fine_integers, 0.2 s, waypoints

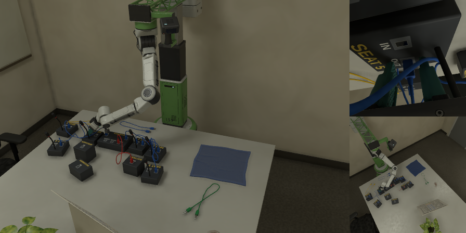R 672 -303 68, -2 -62 -78, 100 -3 0, 34. Base. Camera 2226 954 1314, -79 -33 -51, -36 93 -3
67243,-30324,6817,18596,18132,-6498,3395,0,0,0

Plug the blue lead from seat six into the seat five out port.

67259,-30331,6725,18615,18240,-6338,3398,-1,13,1
